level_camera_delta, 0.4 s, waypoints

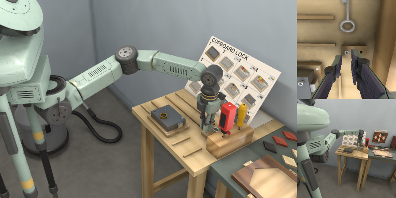R 242 879 1043, 0 100 0, 53 0 -85, 19. Base. Camera 932, 0 58 82, 100 0 0

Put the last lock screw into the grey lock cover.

R503519501500500499500
